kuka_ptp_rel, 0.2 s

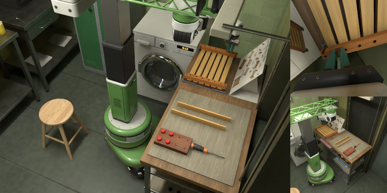R joints -95 69 92 42 -76 -73 -32, 557 572 941, 0 0 -100, -99 12 0, 15. Torso joints 606. Base. Camera 673 -1287 2311, -28 62 -73, 91 40 -1

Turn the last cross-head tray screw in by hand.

PTP_REL {A1 -0.02, A2 0.24, A3 0.53, A4 0.02, A5 -0.65, A6 0.11, A7 -22.19}
